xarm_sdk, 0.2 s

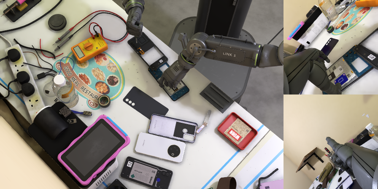R 387 -186 227, 42 90 11, 89 -43 15, 0, tips 59 78 67, 19 36 49, 5 34 43, -10 34 39, -23 30 41. L 436 -85 29, 0 0 -100, -82 57 0, 41, tips 12 -3 100, 12 -76 100, 5 -37 62, -9 -34 56, -18 -33 50. Base. Camera 1045 67 1380, -36 -16 -92, -34 94 -3
right.set_servo_cartesian([386.6, -186.4, 226.6, 53.2, -79.4, -168.6])
right.set_gripper_position(0)
right.move_thumb(58.8, 77.6, 67.2)
right.move_index(19.2, 35.7, 49.2)
right.move_middle(4.9, 34.5, 43.3)
right.move_ring(-10.0, 33.5, 39.0)
right.move_little(-23.5, 30.3, 40.9)
left.set_servo_cartesian([436.3, -85.0, 28.6, 179.9, -0.2, -124.9])
left.set_gripper_position(430)
left.move_thumb(12.5, -2.8, 99.5)
left.move_index(12.3, -75.5, 100.4)
left.move_middle(5.2, -36.8, 62.2)
left.move_ring(-8.6, -33.9, 55.8)
left.move_little(-18.0, -32.8, 50.4)
base.move(0.0, 0.0, 0.0)

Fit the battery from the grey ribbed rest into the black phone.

right.set_servo_cartesian([386.6, -186.3, 226.5, 53.5, -79.4, -168.9])
right.move_thumb(54.1, 80.6, 67.1)
right.move_index(18.7, 37.0, 47.0)
right.move_middle(4.7, 36.8, 44.1)
right.move_ring(-10.1, 34.9, 39.0)
right.move_little(-23.6, 30.9, 39.9)
left.set_servo_cartesian([436.2, -84.7, 23.9, 180.0, -0.1, -124.9])
left.set_gripper_position(362)
left.move_thumb(10.5, -2.8, 97.5)
left.move_index(12.2, -75.5, 98.4)
left.move_middle(5.2, -36.8, 63.2)
left.move_ring(-8.6, -33.9, 54.8)
left.move_little(-17.9, -32.8, 48.6)
base.move(0.0, -0.2, 0.0)
